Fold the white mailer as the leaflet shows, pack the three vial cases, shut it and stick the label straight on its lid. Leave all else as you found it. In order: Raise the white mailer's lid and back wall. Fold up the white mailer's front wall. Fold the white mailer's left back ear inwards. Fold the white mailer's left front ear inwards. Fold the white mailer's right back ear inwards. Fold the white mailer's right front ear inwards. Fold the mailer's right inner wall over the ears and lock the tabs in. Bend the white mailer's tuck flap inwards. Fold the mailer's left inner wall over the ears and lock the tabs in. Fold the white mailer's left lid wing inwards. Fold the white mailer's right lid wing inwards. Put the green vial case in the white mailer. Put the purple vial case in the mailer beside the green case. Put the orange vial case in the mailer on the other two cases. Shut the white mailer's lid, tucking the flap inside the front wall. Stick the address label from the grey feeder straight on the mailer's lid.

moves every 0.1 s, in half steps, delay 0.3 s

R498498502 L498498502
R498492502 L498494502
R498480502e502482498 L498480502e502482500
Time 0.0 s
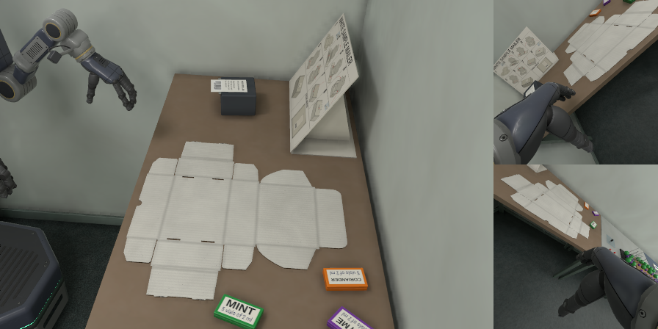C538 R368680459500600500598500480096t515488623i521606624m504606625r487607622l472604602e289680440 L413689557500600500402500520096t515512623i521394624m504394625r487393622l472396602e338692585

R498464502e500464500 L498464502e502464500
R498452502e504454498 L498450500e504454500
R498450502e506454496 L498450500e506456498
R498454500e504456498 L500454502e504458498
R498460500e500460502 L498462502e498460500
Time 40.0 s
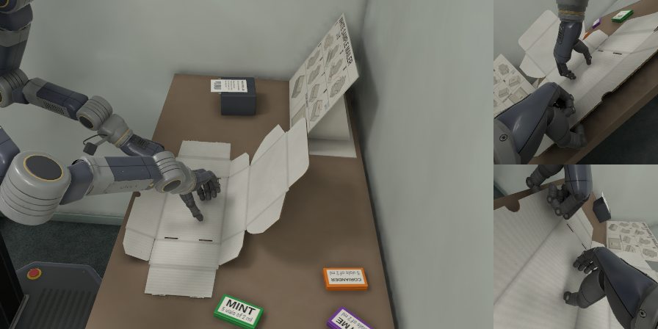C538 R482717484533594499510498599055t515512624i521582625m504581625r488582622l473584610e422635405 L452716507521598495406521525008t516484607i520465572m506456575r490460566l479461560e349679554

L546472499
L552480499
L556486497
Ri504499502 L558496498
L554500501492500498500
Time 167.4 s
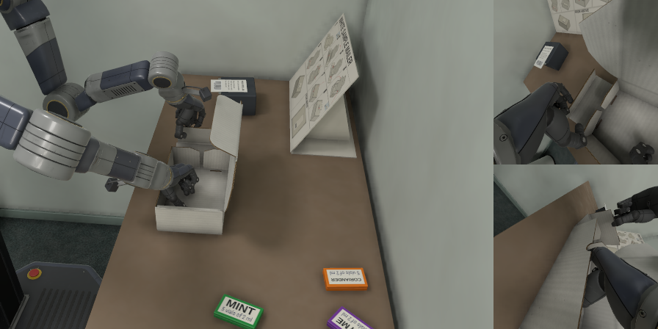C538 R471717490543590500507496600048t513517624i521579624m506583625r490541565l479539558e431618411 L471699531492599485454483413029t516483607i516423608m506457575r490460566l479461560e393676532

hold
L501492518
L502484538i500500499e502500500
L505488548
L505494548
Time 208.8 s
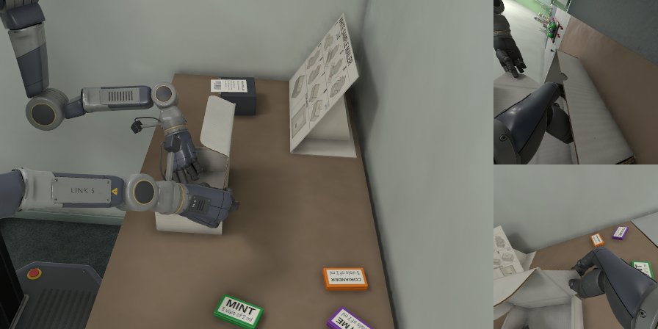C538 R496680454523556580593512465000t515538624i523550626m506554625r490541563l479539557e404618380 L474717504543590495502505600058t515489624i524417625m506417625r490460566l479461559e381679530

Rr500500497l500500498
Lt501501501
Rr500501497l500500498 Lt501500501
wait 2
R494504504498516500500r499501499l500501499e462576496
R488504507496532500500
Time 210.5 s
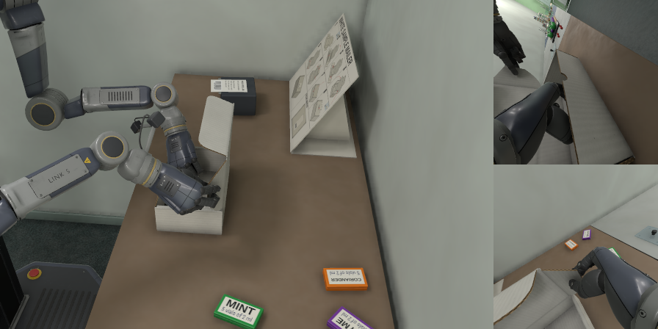C538 R488679458561561551559508420000t514539624i523550626m506553625r490542556l478541552e392661398 L474717504543590495502505600059t515491624i524417625m506417625r490460566l479461559e381679530

Lt500499501
R500498508 Lt501499500
Lt501498499i501499500m500502499
R497498514500498500500t500510497i497493498m500499500 Lt501492499i500503500m500504499r500500498l500500499
R491500523500500502500t500502500i499499500m500499500 Lt501486499i500507500m500507499r500500497l500500497
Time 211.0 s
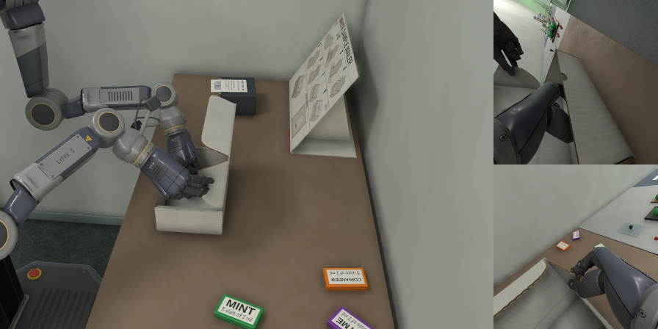C538 R485679463566562541548507412000t516538624i525552626m506551624r490543556l478542551e395663404 L474717504543590495502504600059t515490625i524417625m506417625r490460566l479461559e381679530

R488500531498502502500t500499500i500501500m500501500 Lt502488500i501505501m500504500
R490500537498502502500t500498500i501503501m500503500 Lt502494500i501503501m500501500r500500497l501500497
R497500542500500504500t500497499i500503500m500504500 Lt502501500i502500501m500497501r500500497
R501500548500498506500t499495499i500506499m500507500r500499502l500499501 Lt502503500l500500498
R511500553500496508500t498487499i498514498m500515501r500497503l501498503e542488528 Lt502504500i502499500m500497500r500499498l500499499
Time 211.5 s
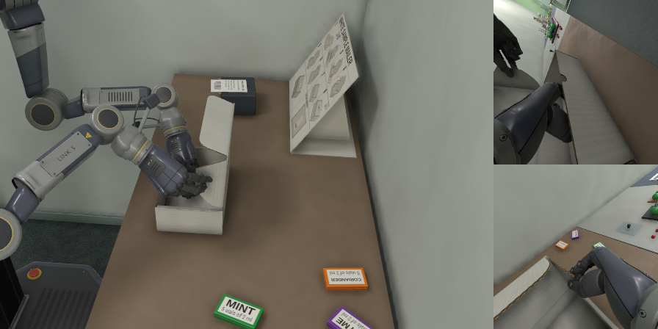C538 R483679467567563539545507411004t517534625i526556627m506552624r490543555l478542551e397664408 L474717503543590495503504600046t513481624i522420625m506422625r490460563l479461556e381679530

R524500559502492506500t498484499i498512494m500516501r500499505l501498506e546482527 Lt502505501i502498501r500499499
R537504554502488504500i497517495m500513501r500499504l500499503e541482524 Lm500498500r500499501l500500501
R548508539502484502500t500497500i498510495r500500506l500500502e531482512 Lt502506500r500500502l500500502
R550510525502484502500t500504500i498506498l500500502 L500530508r500500502l500501502
R545512511504486502500i499500500r500500504 Lr500500502
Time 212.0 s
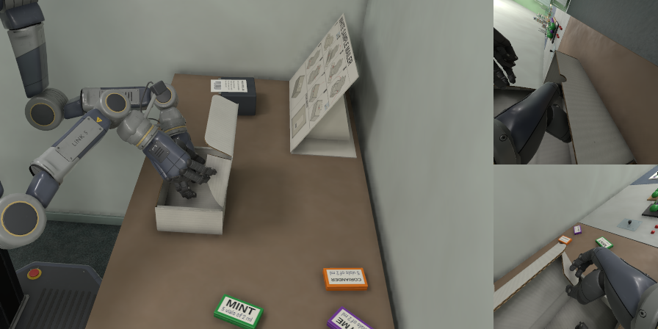C538 R486679478563566541547511412037t515519624i524573625m506568625r490541560l478540555e407661416 L474717503543590495503504600048t513482624i522420624m507419625r490459560l479460554e381679530

R534510506502490500500i499497502 Li502498501l500500502
R518506501500494500500i500495502l500500502 Lr500500502
R508504502i500494502r500500501
Ri501495502 Lt502503501
R494500500i501496502
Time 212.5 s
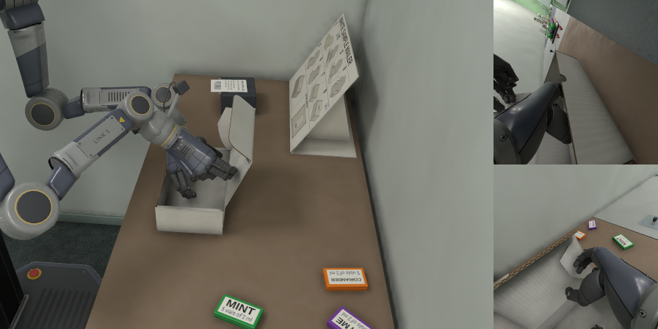C538 R496681483557566549557512418039t515521624i521579623m506572625r490540565l478540558e411659416 L474717503543590494503505600052t514485624i522419625m507418625r490459563l478460558e381679530

R470494500i501497501l501499501e485508489 Ll501501500
R446490495502498500500i502498501e469514480
R429490490502494496500e450522469
R419490483502488494500e431526458
R416492477502480494500e413522445
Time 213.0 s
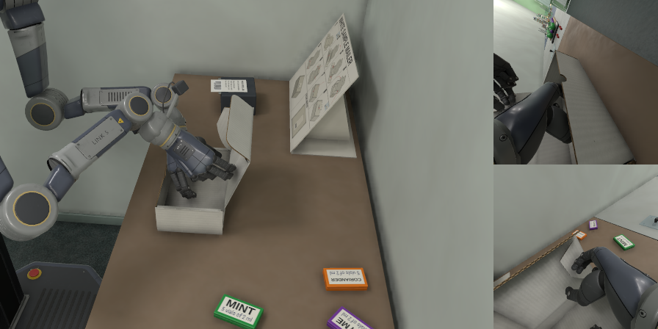C538 R490679482556565550557513419036t515521624i523572625m506572625r490540566l479539559e407660414 L474717503543590495503504600052t514485624i522419625m507418625r491459564l479461558e381679530

R420492477504472494500e406506434
R429492480506466496500e417482423 Ll500500501
R447494485506470500500i500501500
R473498492504482502500
hold
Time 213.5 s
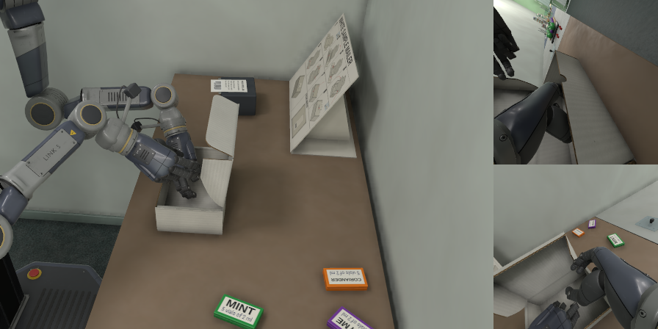C538 R469677477550561561571511431036t515521624i524572626m506572625r490540566l479539560e386663398 L474717503543590495503504600052t514485624i522419625m507418625r491459564l479461558e381679530

hold
hold
hold
L502530506
L508532506
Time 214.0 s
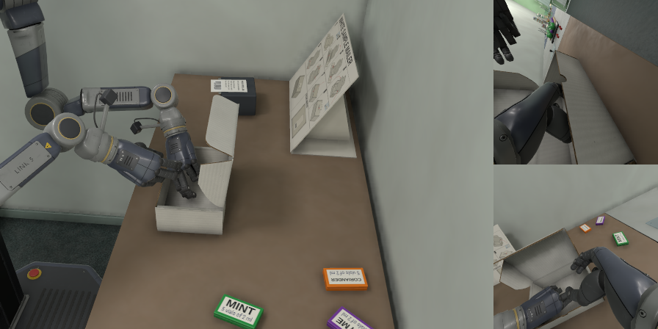C538 R464676476543559568579513439036t515521624i524573626m506572625r490540566l479539560e382660393 L474717503543590495503504600052t513485624i522419625m507418625r491459564l479461559e381679530

L518532507
L534532506
L544532503
L548532505
L548532505
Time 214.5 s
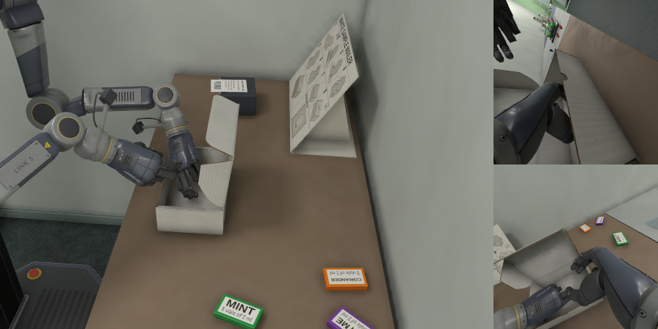C538 R463676476543559568578513439036t515521624i524573626m506572625r490540566l479539560e382660393 L477717503543590495503504600055t514488624i522417625m507418625r491459564l479461559e385678528

L548532505
L548532505
L550532505
L546532505
L534534506
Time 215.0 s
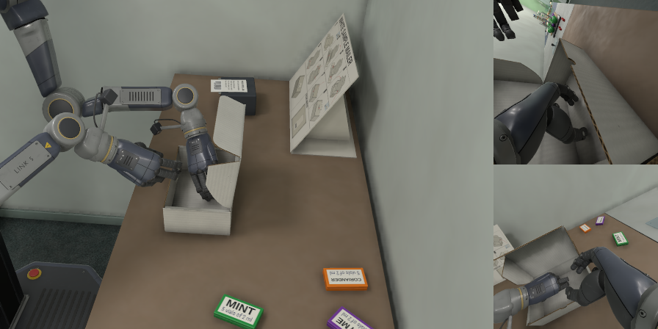C538 R463676476543559568578513439036t515521624i524573626m506572625r490540566l479539560e382660393 L489717503543590495503504600057t514488624i522415625m507418625r491459564l479461559e397672524

L520534505
L504534506
L494532506
R502502502 L492532506
hold
